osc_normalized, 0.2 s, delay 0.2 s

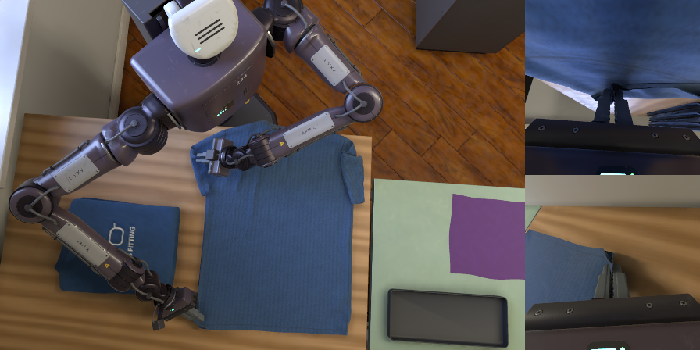R 509 -485 836, 79 8 -60, -20 -90 -39, 3. L 138 -162 821, -57 -48 -67, 65 -76 -1, 6. Base. Camera 439 -178 2074, -10 10 -99, 67 75 1

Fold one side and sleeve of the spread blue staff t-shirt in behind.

[0.000, 0.000, 0.000, 0.000, 0.000, 0.000, 1.00, 0.000, 0.001, -0.004, 0.000, 0.000, 0.000, 0.91, 0.000, 0.000, 0.000]
